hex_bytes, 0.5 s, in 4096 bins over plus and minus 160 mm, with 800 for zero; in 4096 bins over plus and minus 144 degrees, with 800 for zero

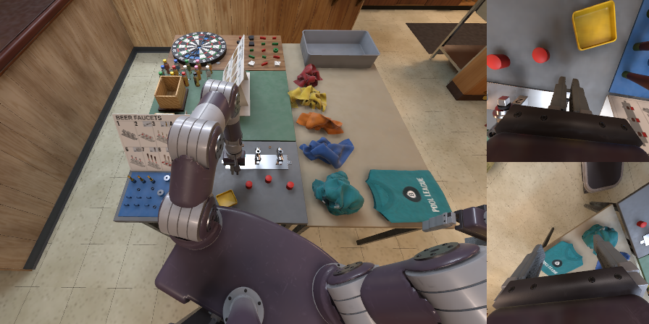R 552 561 96, 0 100 0, -91 0 42, 94. L -40 842 433, 0 99 -17, -100 0 1, 12. Base. Head 25 60. Camera 921, 0 87 50, 100 0 0

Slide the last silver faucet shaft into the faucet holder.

8008008008008008000007667F57E0800800800E6F800800800800800
